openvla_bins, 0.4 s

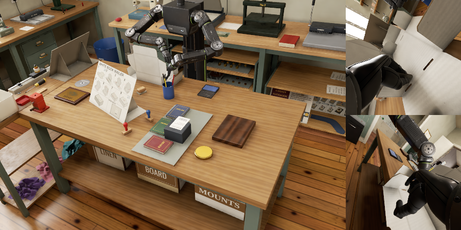R -18 -403 2437, 19 93 33, 34 25 -90, 27, tips 13 12 91, 13 67 92, 5 37 62, -8 34 56, -18 33 50. L -60 -274 2332, -17 91 38, 83 34 -44, 0, tips 13 -34 103, 17 -44 106, 4 -42 103, -11 -41 101, -22 -40 91. Base. Camera 1155, -7 -81 -58

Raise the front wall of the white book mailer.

139 142 137 124 127 124 89 128 127 128 128 128 128 128 128 128 128 128 128 128 128 128 128 128 128 128 128 128 0 128 129 129 127 129 127 128 128 128 128 128 128 128 128 128 128 128 128
